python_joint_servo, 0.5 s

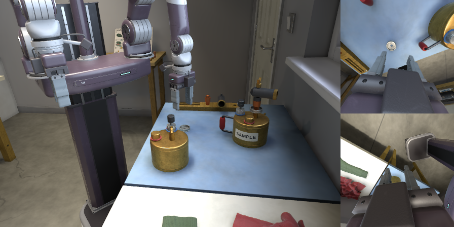R joints 4 -4 28 115 0 40 89, 353 -212 273, 1 0 -100, -100 6 -1, 38. L joints 5 23 24 126 4 8 -3, 328 211 132, -1 -1 -100, 10 -100 1, 60. Torso joints 787. Base. Camera 997 -320 486, -74 52 -42, 59 80 -5
right.servo_j([0.076, -0.062, 0.491, 2.000, -0.004, 0.707, 1.556])
right.gripper.move(0.038)
left.servo_j([0.089, 0.401, 0.417, 2.200, 0.067, 0.132, -0.058])
left.gripper.move(0.060)
torso.move(0.787)
base.move(0.000, 0.000, 0.000)

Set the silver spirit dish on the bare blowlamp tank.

right.servo_j([0.076, -0.063, 0.491, 2.002, -0.006, 0.705, 1.557])
left.servo_j([0.172, 0.647, 0.507, 2.119, 0.011, -0.130, -0.013])
